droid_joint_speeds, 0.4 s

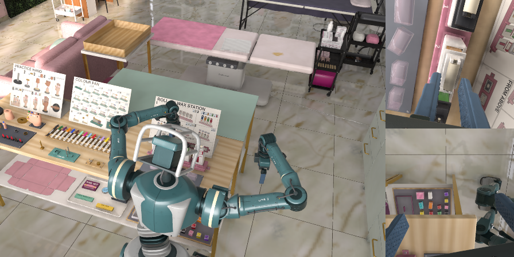R joints 142 71 -124 111 -71 100 -67, 377 -359 241, 0 -2 -100, -97 -23 0, 110. L joints 103 31 -97 77 -79 92 -44, 545 174 173, 0 0 -100, 100 1 0, 23. Torso joints 341. Base. Camera -857 -374 1466, 74 23 -63, 32 -95 4

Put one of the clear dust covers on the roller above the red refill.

[0.00, 0.00, 0.00, 0.00, 0.00, 0.00, 0.00, 0.00, 0.04, -0.18, 0.07, 0.43, 0.06, -0.01, 0.55, 0.66, 0.000, 0.000, 0.000, 0.000]
